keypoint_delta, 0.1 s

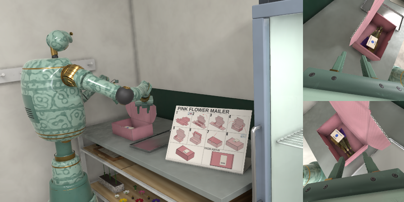R -94 447 1900, -14 81 56, 99 7 15, 51. L -288 437 2242, 52 79 -33, -50 -4 -87, 41. Base. Camera 635, -2 20 98, 100 9 0

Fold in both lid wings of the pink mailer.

R564489491480494488461490514 L514493517484497482505494478 B500500500
